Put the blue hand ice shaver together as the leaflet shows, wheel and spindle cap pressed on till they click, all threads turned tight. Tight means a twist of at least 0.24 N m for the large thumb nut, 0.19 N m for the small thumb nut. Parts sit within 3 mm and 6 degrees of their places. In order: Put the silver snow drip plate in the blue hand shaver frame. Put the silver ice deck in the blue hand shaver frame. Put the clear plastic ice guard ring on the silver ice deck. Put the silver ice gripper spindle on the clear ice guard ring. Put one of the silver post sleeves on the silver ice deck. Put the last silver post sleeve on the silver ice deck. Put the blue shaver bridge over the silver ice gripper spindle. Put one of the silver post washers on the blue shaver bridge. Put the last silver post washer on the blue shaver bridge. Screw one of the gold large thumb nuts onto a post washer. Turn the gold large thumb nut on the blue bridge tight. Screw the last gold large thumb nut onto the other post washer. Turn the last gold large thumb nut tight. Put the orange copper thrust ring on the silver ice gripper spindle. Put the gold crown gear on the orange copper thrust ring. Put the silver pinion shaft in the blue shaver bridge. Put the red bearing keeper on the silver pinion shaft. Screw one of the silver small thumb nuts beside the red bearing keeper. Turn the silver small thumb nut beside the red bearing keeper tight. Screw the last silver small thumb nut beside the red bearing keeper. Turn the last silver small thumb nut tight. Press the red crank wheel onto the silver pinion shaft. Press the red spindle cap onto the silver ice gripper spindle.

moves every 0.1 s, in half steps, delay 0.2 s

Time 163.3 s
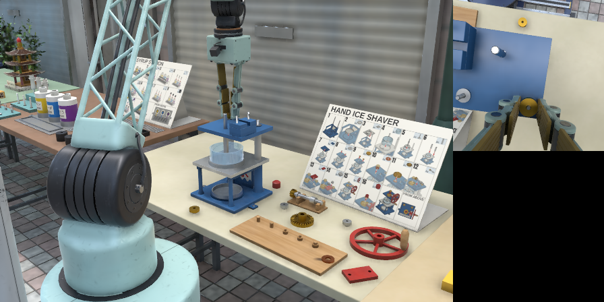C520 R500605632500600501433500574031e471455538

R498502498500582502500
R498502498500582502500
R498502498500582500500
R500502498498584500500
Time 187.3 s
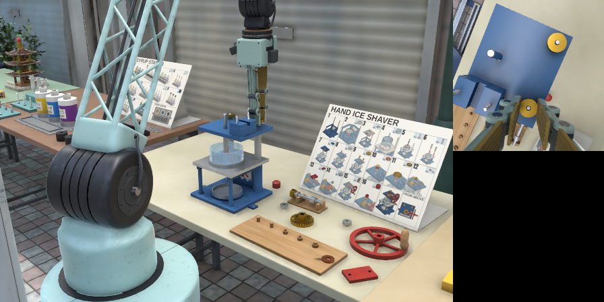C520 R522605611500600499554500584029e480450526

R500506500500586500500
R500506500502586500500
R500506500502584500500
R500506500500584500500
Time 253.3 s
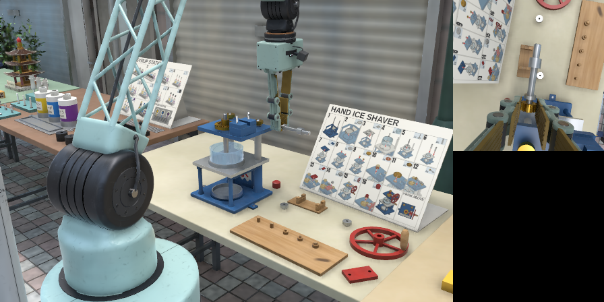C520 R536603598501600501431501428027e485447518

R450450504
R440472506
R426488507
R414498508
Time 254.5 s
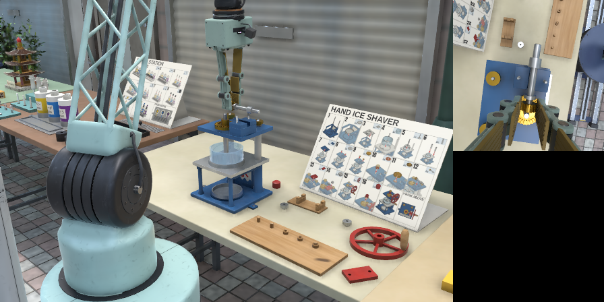C520 R501590601500600500431501427027e466439510

R500500500
hold
hold
R500500500
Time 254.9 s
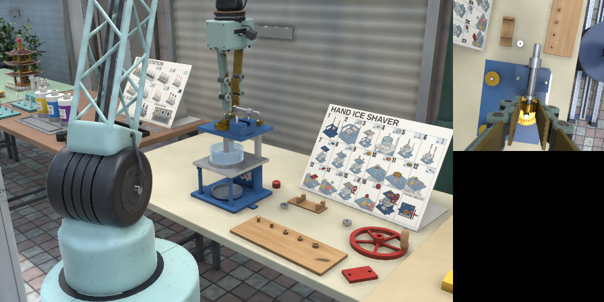C520 R502590601500600501431500427027e466439510

R500502500
R500504500498498498500
R500504500
R500506500
R500508500
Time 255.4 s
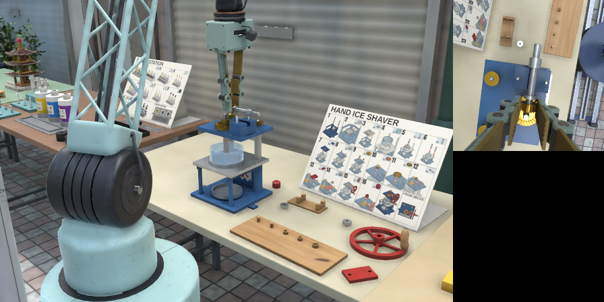C520 R502591601500600500432500427027e466439511

R500510500
R502510500
R502510500
R500510500
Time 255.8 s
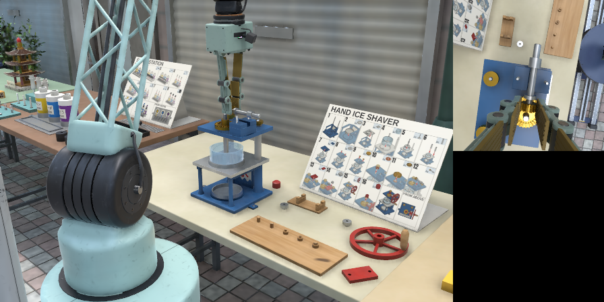C520 R501593601500600499432500427027e467440512

R498510498
R500510498
R500510500
R500510500
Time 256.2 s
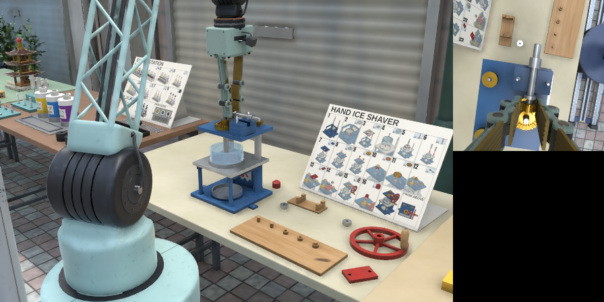C520 R502595601500600500432500427027e467441513

R500510500
R500510500
R500510500
R500510500
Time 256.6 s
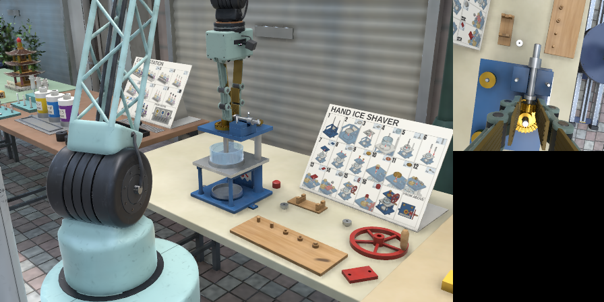C520 R502598601500600500432500427027e468441514

R500510500
R500510500
R500508500
R500498500
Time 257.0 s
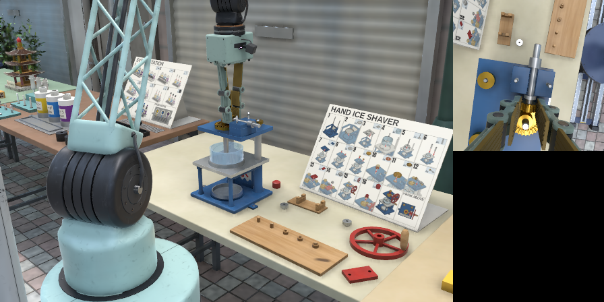C520 R502600601500600500432500427027e468442516

hold
hold
hold
hold
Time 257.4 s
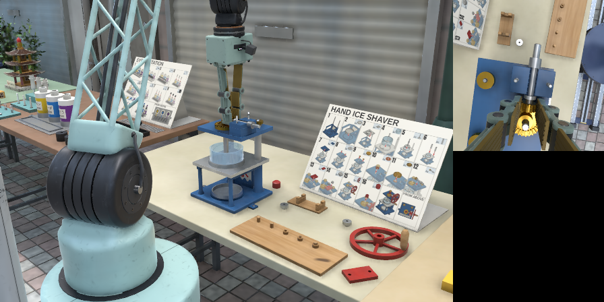C520 R501601601500600500432500427027e468442516

hold
R500500500500500500510
hold
hold
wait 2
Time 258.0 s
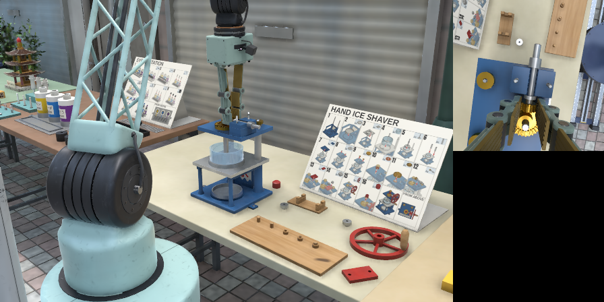C520 R502601601500600500432500427032e468442516

hold
R500484500
R500466500500500500540
R503448495500500500540
R507442492500500500540
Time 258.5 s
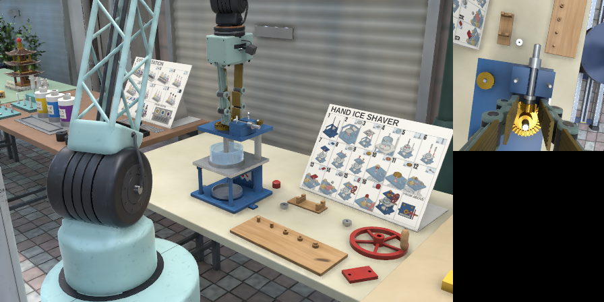C520 R502600601500600500432500427037e468442515

R512448481500500500540
R519464472500502500540
R528482459498502502527
R536496447498504500500
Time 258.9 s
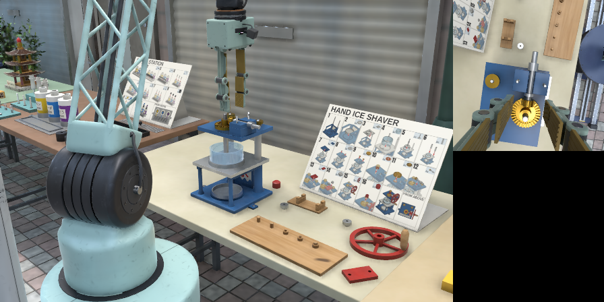C520 R503588599501600501432501427063e466438508

R548512429498506500500
R558522414498510500500
R564536407500514500500
R563550409498516498500
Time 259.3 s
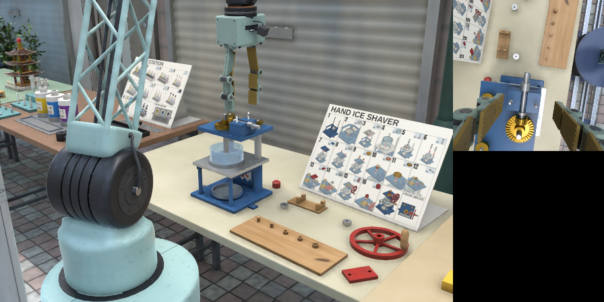C520 R510587588500600500430500429090e468436501

R561558410497516496500
R560564414497518496500
R558566414497518496500
R558568414495518497500
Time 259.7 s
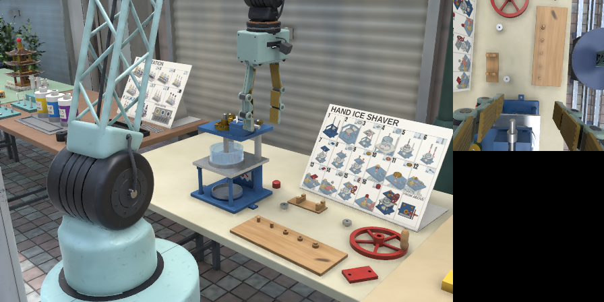C520 R524597569499600501423500437090e474435494

R558566414495518497500
R558564414497518496500
R558566414497516496500
R558566414497516495500
